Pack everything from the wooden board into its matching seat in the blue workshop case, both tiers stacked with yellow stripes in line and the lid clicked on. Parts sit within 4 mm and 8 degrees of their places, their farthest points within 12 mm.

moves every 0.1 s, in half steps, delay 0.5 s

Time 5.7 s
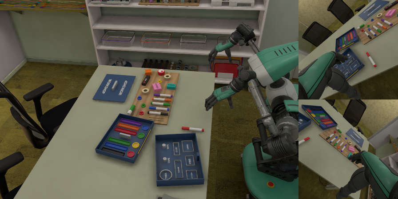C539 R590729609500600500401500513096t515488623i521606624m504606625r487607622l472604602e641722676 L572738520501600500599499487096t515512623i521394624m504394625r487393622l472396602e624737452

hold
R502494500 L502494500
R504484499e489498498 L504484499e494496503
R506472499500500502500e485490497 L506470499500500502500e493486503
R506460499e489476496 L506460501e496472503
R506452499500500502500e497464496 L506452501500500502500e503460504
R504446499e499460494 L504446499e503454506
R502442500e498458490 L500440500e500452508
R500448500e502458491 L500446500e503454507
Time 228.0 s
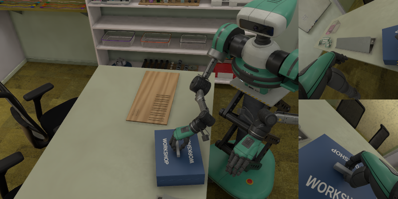C539 R518776490484599499401484498010t514537623i524561626m507561625r490543556l478542551e556747575 L576741434500600499578500562096t515512623i521394624m504394625r487393622l472396602e679708456

hold
R500492500
hold
hold
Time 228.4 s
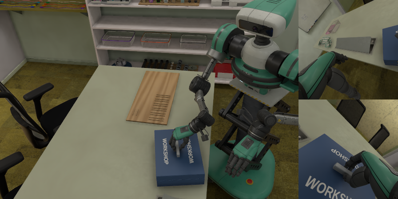C539 R518775490485599500401485497010t515536624i524561626m507561626r490543556l478542551e555747575 L576741434500600499578500562096t515512623i521394624m504394625r487393622l472396602e679708456

R502494502
hold
hold
hold
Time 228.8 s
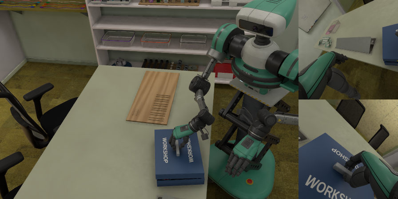C539 R518774490484599500401484498010t515536624i524561626m507561626r490543556l478542551e555747575 L576741434500600499578500562096t515512623i521394624m504394625r487393622l472396602e679708456

Rt502519493
hold
hold
hold
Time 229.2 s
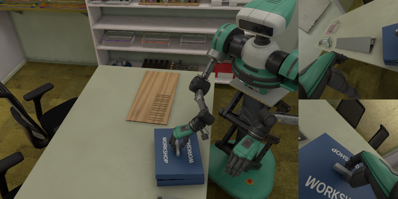C539 R518774490484599500401484497010t515536624i524561626m507561626r490543556l478542551e555747575 L576741434500600499578500562096t515512623i521394624m504394625r487393622l472396602e679708456

R502498502
R502504502
R500506502
R500506500t501515495i498494498m499493497
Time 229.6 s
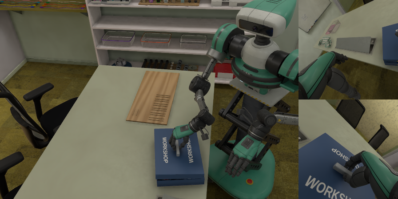C539 R518774490484599500401484497010t515536624i524561626m507561626r490543556l478542551e555747575 L576741434500600499578500562096t515512623i521394624m504394625r487393622l472396602e679708456

Rt500505498i499498499m500497499
R500504500t500499500i500501500m500501500
Rt501498500i501501500m500501500
Rt501498500i501502500m500502500
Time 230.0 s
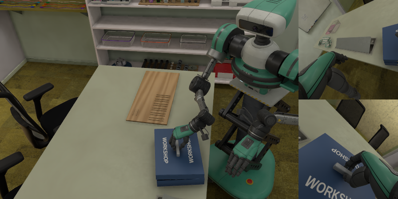C539 R518775490484599500401484497010t515536624i524561626m507561626r490543556l478542551e556747575 L576741434500600499578500562096t515512623i521394624m504394625r487393622l472396602e679708456

R500502502t500498500i500503500m500502500
Rt500494500i500505500m500505500r500499501l500499501
Rt500486501i499509500m500510500r501497503
Rt501492501i499501500m500502500r500498506l501498505
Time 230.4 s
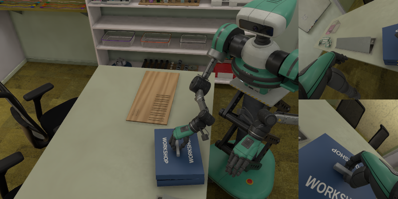C539 R518775489484599500401484498013t514534624i524562626m507562626r490543556l478542551e556747575 L576741434500600499578500562096t515512623i521394624m504394625r487393622l472396602e679708456

R500494500t501488501i499504500m500504500l501498504
R502484500t501483500i500507500m500507500l500500504
R502464500t500480499i500514499m500514499r500500502l500499504
R498444502t500485500i500517500m500516500r500500502
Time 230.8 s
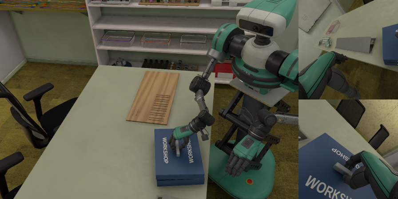C539 R518775490484599500401484498027t515528624i524570626m507570626r490540558l478541552e556747575 L576741434500600499578500562096t515512623i521394624m504394625r487393622l472396602e679708456

R493424507i500513500m500513500r500500502e478474490
R487412515r500500502l501500502
R474412532r500500502
R461424548
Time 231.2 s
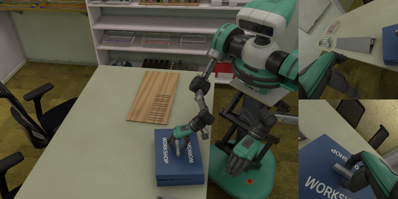C539 R518772490484599500401484497049t516512624i524576626m507576626r490540562l478540557e555746574 L576741434500600499578500562096t515512623i521394624m504394625r487393622l472396602e679708456

R453440560
R453452560
R462464548
R474476532
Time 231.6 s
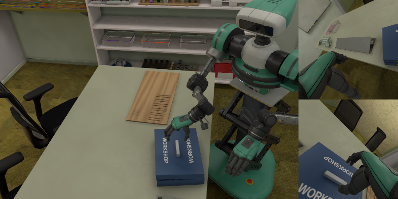C539 R515755493484599500401484497070t515504624i524589626m507589626r490540565l479539560e550741574 L576741434500600499578500562096t515512623i521394624m504394625r487393622l472396602e679708456

R487486517
hold
hold
hold
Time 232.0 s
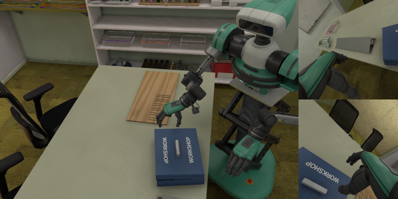C539 R506744505484599500401484497071t515504624i524589626m507589626r490540566l479539560e544740581 L576741434500600499578500562096t515512623i521394624m504394625r487393622l472396602e679708456

R508512488502502498500t500506500i500495500m500494500
R518524476501502496500t500511500i500490500m500489500
R531540461500500492500t500512500i500489500m500488500
R538550452500500490500t500511500i500489500m500487500e523504471
R543556447500500490500t500510500m500494500e528502468
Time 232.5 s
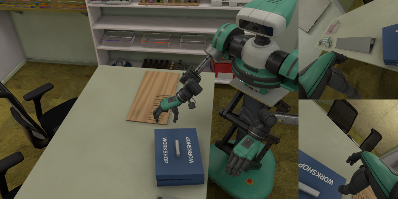C539 R505743507484599500401484497071t515504624i524589626m507589626r490540566l479539560e543740583 L576741434500600499578500562096t515512623i521394624m504394625r487393622l472396602e679708456

R541554449500500490500t499504500i500494500m500494500e530502468
R533542459498500492500t499503500i500496500e526500475
R523530473499500494500t500500499m500498499e511496484
R511514486t501508498i500495499m499496498r500500499l500500498e501496494
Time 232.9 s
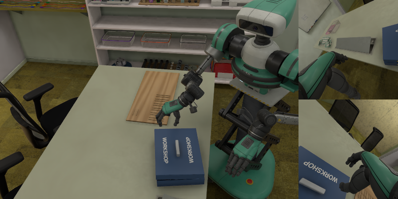C539 R509749501489599501401489498049t515515625i524579626m507578626r490540566l479539560e547741577 L576741434500600499578500562096t515512623i521394624m504394625r487393622l472396602e679708456

Rt500501500i500498500m500499500r500500501l500500499
Rt500505499i500497499m500497499r500500499
Rt499498501i500502500m500502501r500500501l500500501
hold
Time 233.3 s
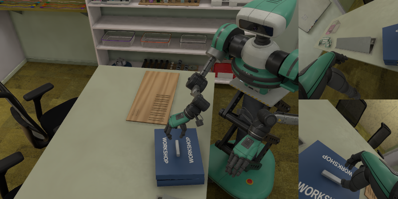C539 R517759491495600501400495498035t515521625i524571626m507571626r490540566l479539560e551740572 L576741434500600499578500562096t515512623i521394624m504394625r487393622l472396602e679708456

Rt500498501
R500510500
R500528500
R500546500
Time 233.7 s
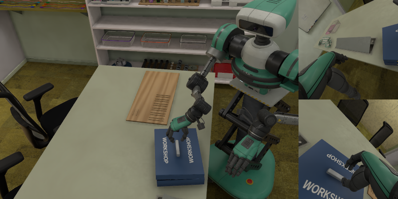C539 R517760490496600500400496498029t515525624i524569625m506569625r490540566l478539559e551740572 L576741434500600499578500562096t515512623i521394624m504394625r487393622l472396602e679708456

R500556500
R500554500t500506500i500496500m500495500
R500540500
R500524502i500496500m500494500
Rt500505500i500496500m500494500
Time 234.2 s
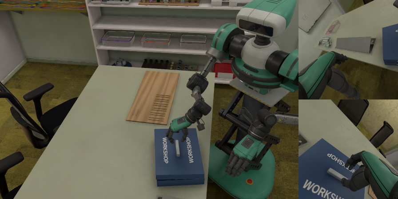C539 R517766490496600501400496498032t515523624i524570625m506570626r490540566l478539560e552742573 L576741434500600499578500562096t515512623i521394624m504394625r487393622l472396602e679708456

Rt500504500i500496500m500494500
Rt500504500i500496500m500494500
R500500500t500504500i500496500m500494500
Rt499500500i500496500m500499499
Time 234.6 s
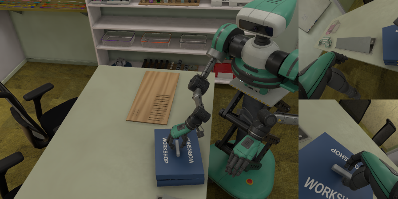C539 R517774490496600501400496498023t515528624i524567625m506566626r490540566l478539560e554745574 L576741434500600499578500562096t515512623i521394624m504394625r487393622l472396602e679708456

Ri500495500
Rt500500499i500495500
Rt501509498i499498499m500494498r500500499l501500499
Rt502517495i498495497m500491497r500500497l501500497
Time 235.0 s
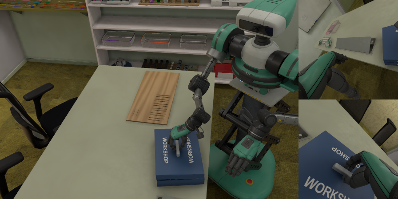C539 R517775490496600500400496498014t515532625i524562625m506560626r490540566l478539560e554745574 L576741434500600499578500562096t515512623i521394624m504394625r487393622l472396602e679708456

Rt502523492i498492496m499489495
Rt502521493r500500497l501500497
Ri499491497m499489495r500500497l501500497
R500498500
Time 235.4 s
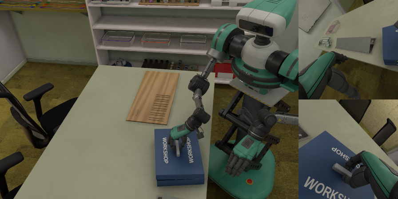C539 R517775490496600500400496498012t515532624i524559626m506559625r490540566l479539560e554745574 L576741434500600499578500562096t515512623i521394624m504394625r487393622l472396602e679708456

R502496500r500500497l500500498
R502494500r500500497l500500498
R504494499
Rr500501497l500501498
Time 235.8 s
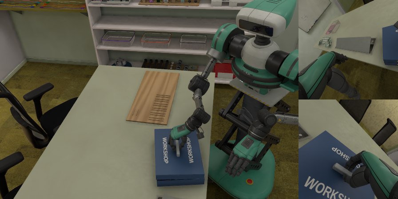C539 R517775490496600501400496498010t515534624i524559625m506559625r490540562l479539556e554745574 L576741434500600499578500562096t515512623i521394624m504394625r487393622l472396602e679708456

R504492499
R504494499
R502498500500500498500
R500500500499500496500r500501499l500501499
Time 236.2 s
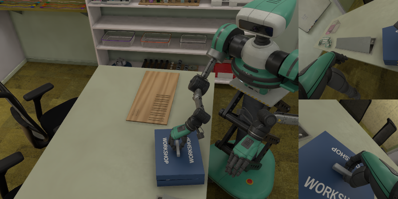C539 R518775490496600501400496498010t515534624i524559625m506559626r490540559l479539553e554745574 L576741434500600499578500562096t515512623i521394624m504394625r487393622l472396602e679708456

R500502500499500496500
R500502500499500496500
R498504502r499502499l500501500
R498506500
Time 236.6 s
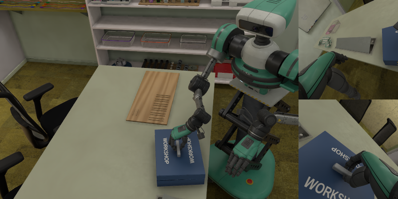C539 R518775490496600501400496498010t515535624i524559625m506559626r490541557l479540552e554745574 L576741434500600499578500562096t515512623i521394624m504394625r487393622l472396602e679708456

hold
hold
R498504502t502515495i499493498m500492497
R498502502t501505498i500498499m500497499
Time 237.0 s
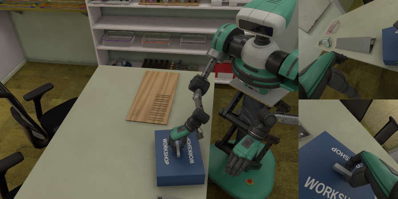C539 R518776490499600500400499498010t515535624i524559625m506559626r490542556l478541551e554745574 L576741434500600499578500562096t515512623i521394624m504394625r487393622l472396602e679708456

Rt500499500i500501500m500501500
R500502500t500499500i500502500
Rt500499500i500502500m500502500
R500500500t500501500i500501500m500501500
R500492500t500497500i500503500m500504500
R500482500t500491500i500509501m500509500r500499502l500500502
R500462500t500484499i500514500m500514499r500498506l501498505
R498444502t500483500i500517500m500516500r500499504l500499503
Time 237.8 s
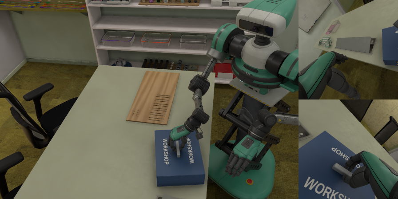C539 R518776490499600500400499498015t515532625i524561625m507561626r490543556l478542551e554745574 L576741434500600499578500562096t515512623i521394624m504394625r487393622l472396602e679708456

R495424507t500483500i500518500m500517500l501498505e480474494
R487412515t500486500i500515500m500514500r501498504l501499504
R472412532i500508500m500509500
R461426550
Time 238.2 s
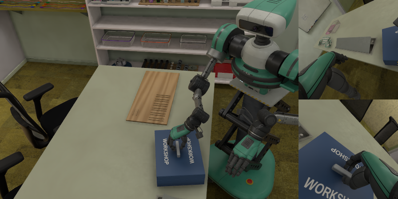C539 R517771490499600500400499498037t515521624i524572625m507572625r490541560l478540554e554744573 L576741434500600499578500562096t515512623i521394624m504394625r487393622l472396602e679708456

R455440560r500500502l500500501
R452450558l500500501e457484539
R462464546e456478537
R474476534r499501501e463478532
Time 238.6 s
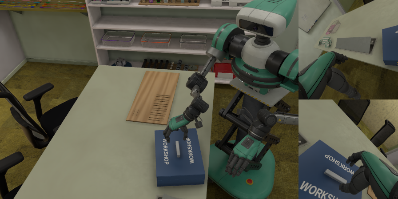C539 R514754494499600500400499498069t515505624i524589626m507588625r491539564l479539558e549739573 L576741434500600499578500562096t515512623i521394624m504394625r487393622l472396602e679708456

R487488517e481486516
hold
hold
hold
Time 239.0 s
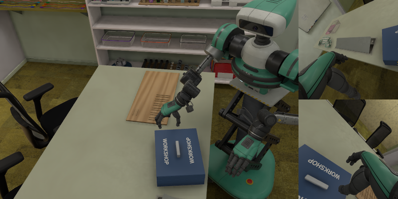C539 R506745504499600500400499498070t515504624i524589626m507589625r491539565l479539559e541736581 L576741434500600499578500562096t515512623i521394624m504394625r487393622l472396602e679708456

hold
hold
hold
hold
